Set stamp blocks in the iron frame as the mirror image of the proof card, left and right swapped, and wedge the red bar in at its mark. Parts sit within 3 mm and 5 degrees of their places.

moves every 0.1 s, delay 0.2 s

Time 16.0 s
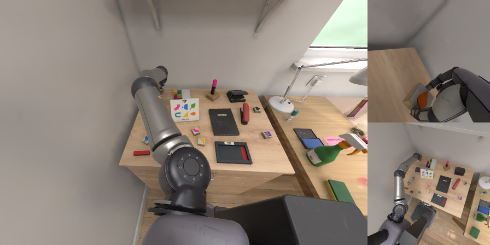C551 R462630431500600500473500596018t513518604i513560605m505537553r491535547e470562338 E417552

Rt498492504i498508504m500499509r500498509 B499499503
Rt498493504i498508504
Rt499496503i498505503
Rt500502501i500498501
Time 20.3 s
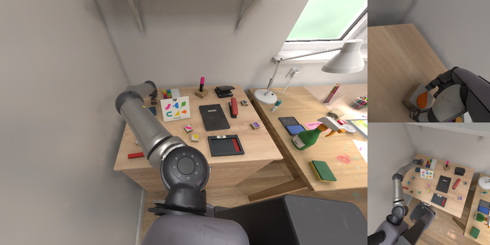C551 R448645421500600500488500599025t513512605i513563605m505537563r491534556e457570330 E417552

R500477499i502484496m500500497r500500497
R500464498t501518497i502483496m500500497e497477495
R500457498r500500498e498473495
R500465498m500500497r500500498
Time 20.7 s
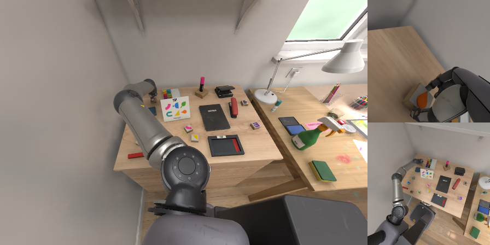C551 R448641421500600500488500599023t513514604i513561605m505537559r492534552e457569330 E417552

R501479499
Rm500500497r500500498
hold
Rm500500498r500501498
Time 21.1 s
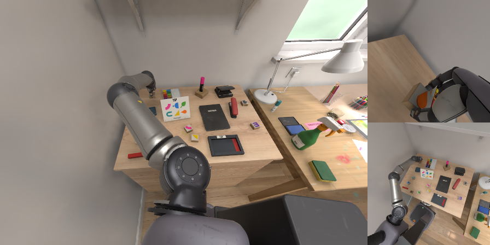C551 R448630421500600500488500599022t513514605i513561605m505537556r492534550e456561328 E417552

hold
B501502494
Rm500501499r500501499 B505506480
B509511463
B512515448
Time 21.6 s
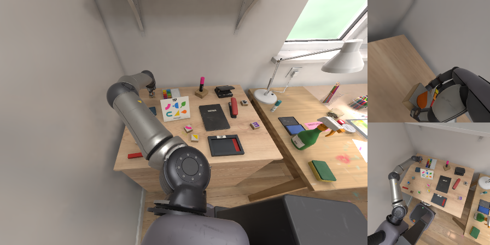C551 R448630421500600500488500599022t513514605i513561605m505537554r492535548e456561328 E417552

B514518439
B516519435
B516518437
B513515445
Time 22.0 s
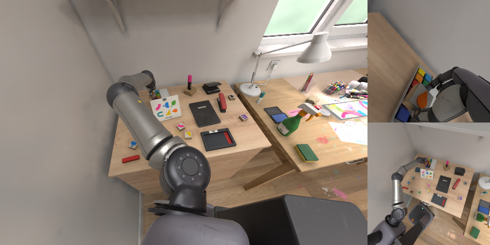C551 R448630421500600500488500599023t513514605i513561605m505538553r491536547e456561328 E417552

B509512458
B506507475
hold
hold
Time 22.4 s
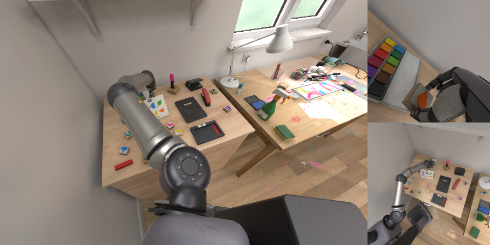C551 R449630421500600500488500599023t513514605i513561605m505538553r491536547e457561329 E417552

hold
hold
hold
hold
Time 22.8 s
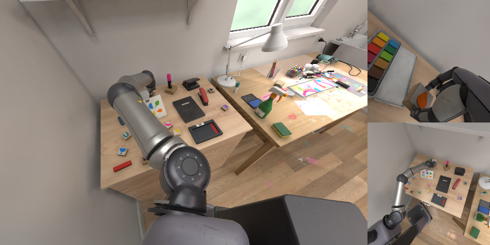C551 R449631421500600500488500599023t513514605i513561605m505538553r491536547e456561328 E417552

hold
R504482498
R509465497
R521452493
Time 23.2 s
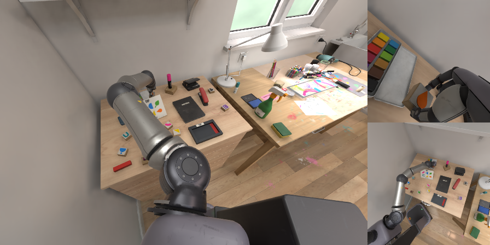C551 R448630421500600500488500599023t513514605i513561605m505538553r491536547e456561328 E417552

R533451489
R544456484t502517497r500501499e513454490
R550462481e518454490
R554469477500501500500e521456489
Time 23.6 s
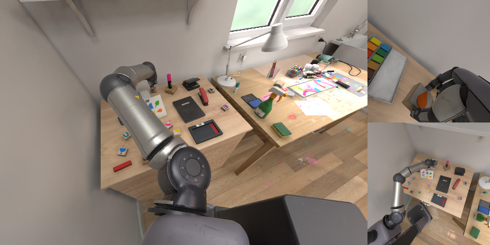C551 R454617420500600500488500599023t513514605i513561605m505538553r491536547e457551326 E417552

R556475473e522460488
R556480469500503499500e522464487
R556485466500504499500
R554489462500506499500
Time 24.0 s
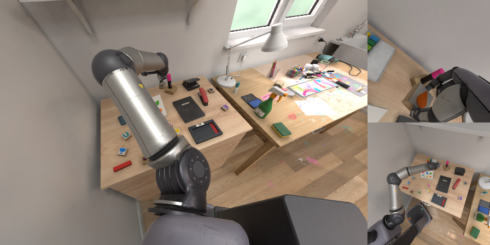C551 R472605413499600500488500599023t513514605i513561605m505538553r491537547e464535321 E417552

R552493459499509500500
R549497456499512500500e514476481
R546500453499515500500
R543504451500520500500
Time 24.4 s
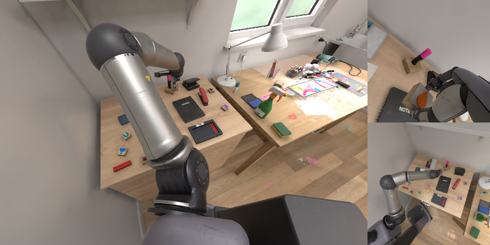C551 R489601402500600501493499600023t513514605i513561605m505538553r491537546e471523316 E417552

R541509448500524500500
R537514447500529499500
R533518446499533499500
R529524446499538499500
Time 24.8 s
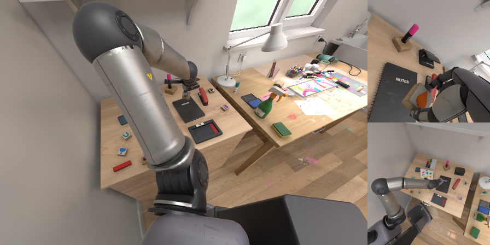C551 R507602384499600501517499599023t513514605i513561605m505538553r491537546e474516308 E417552

R526529447499541500500
R522536449500543500500
R519542453500542500500
R514547461499537499500
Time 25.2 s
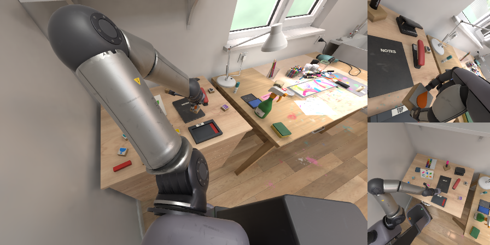C551 R518610366499600500557500582023t513514605i513561605m505538553r491537546e468517305 E417552

R510549470499529499500
R506545480500519500500
R504537488500511500500
R502523494
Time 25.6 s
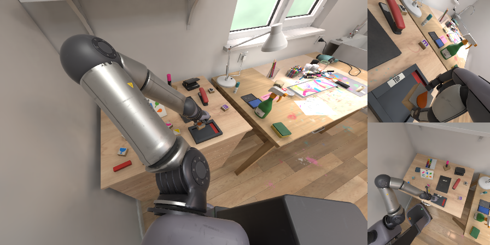C551 R524626352500600500588500548023t513514605i513561605m505538553r491537546e460528312 E417552

hold
R500502499
hold
hold
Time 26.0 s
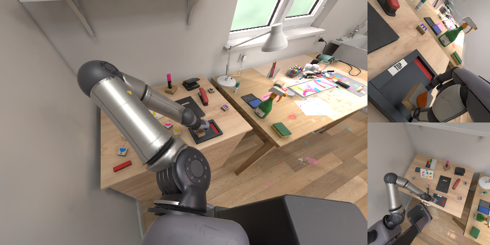C551 R525636349500600500592500539023t513514605i513561605m505538553r491537546e455540318 E417552

hold
hold
R500499500
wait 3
R500506499
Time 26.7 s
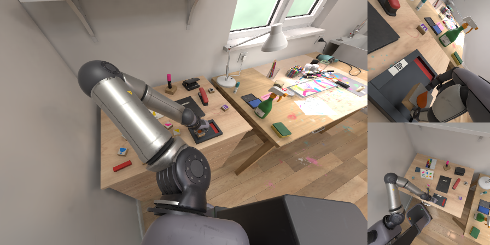C551 R525636349500600500592500539023t513514605i513561605m505538553r491537546e455540318 E417552

R500512498
R500515498
R500515498
R499511497
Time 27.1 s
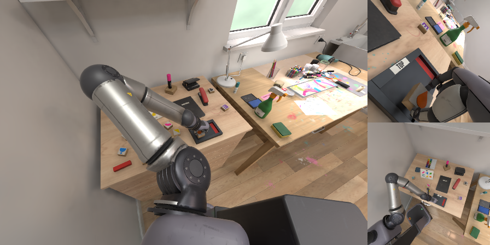C551 R525639349500600500592500540023t513514605i513561605m505538553r491537546e454543319 E417552

R499508496
R499505496
R499503497t501513498i501487498
Rt500504499i500496499
